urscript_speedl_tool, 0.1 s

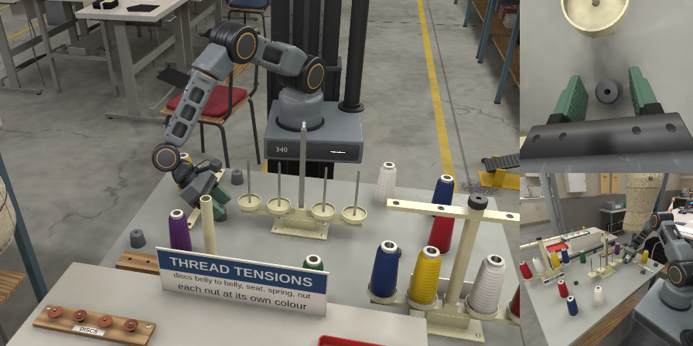R -114 748 1031, 69 70 -16, -22 0 -97, 54. Camera 1566, -1 53 85, 100 2 0

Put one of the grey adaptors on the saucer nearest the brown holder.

speedl(in_tool([-0.005, -0.001, 0.006, 0.00, 0.00, 0.00]), a=5)
rq_move(107)
